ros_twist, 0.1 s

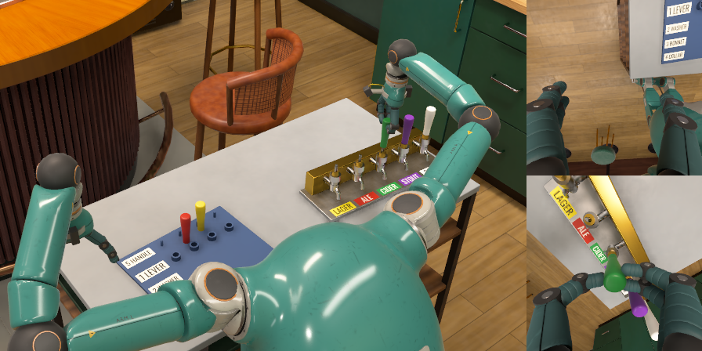R 514 -525 199, 5 -1 -100, 91 -41 5, 18, tips 0 -19 129, 12 17 131, -12 16 131. L 276 421 307, -1 -1 -100, 0 -100 1, 126, tips 0 75 145, 12 -74 147, -12 -74 147. Base. Camera -745 634 1335, 67 -41 -62, -50 -87 4

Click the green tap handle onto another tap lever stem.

right_twist: {linear: {x: -0.004, y: -0.002, z: -0.046}, angular: {x: 0.00, y: 0.00, z: 0.00}}
right_gripper: {position: 0.003}
right_thumb: {thumb_x: 0.000, thumb_y: 0.000, thumb_z: 0.000}
right_index: {index_x: 0.000, index_y: 0.000, index_z: 0.000}
right_middle: {middle_x: 0.000, middle_y: 0.000, middle_z: 0.000}
left_twist: {linear: {x: 0.000, y: 0.000, z: 0.000}, angular: {x: 0.00, y: 0.00, z: 0.00}}
left_gripper: {position: 0.126}
left_thumb: {thumb_x: 0.000, thumb_y: 0.000, thumb_z: 0.000}
left_index: {index_x: 0.000, index_y: 0.000, index_z: 0.000}
left_middle: {middle_x: 0.000, middle_y: 0.000, middle_z: 0.000}
cmd_vel: {linear: {x: 0.000, y: 0.000}, angular: {z: 0.00}}
